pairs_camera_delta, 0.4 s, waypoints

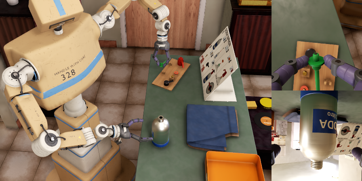R 47 193 1532, 89 0 45, -34 -64 69, 110, tips 0 -64 146, 0 63 147. L 153 -158 1853, 0 90 43, -91 -17 37, 19, tips 0 18 145, 0 -18 146. Base. Camera 1326, -4 -73 -69

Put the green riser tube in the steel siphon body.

R: position x=+0 y=+0 z=+0 grip=+1 thumb thumb_x=+0 thumb_y=-1 thumb_z=+0 index index_x=+0 index_y=+0 index_z=+0 | L: position x=-11 y=+23 z=-150 rotation rx=-25.2 ry=-8.7 rz=-2.4 grip=-15 thumb thumb_x=+0 thumb_y=-16 thumb_z=-7 index index_x=+0 index_y=+24 index_z=-11 | base forward=+0 left=+0 turn_left=+0.0
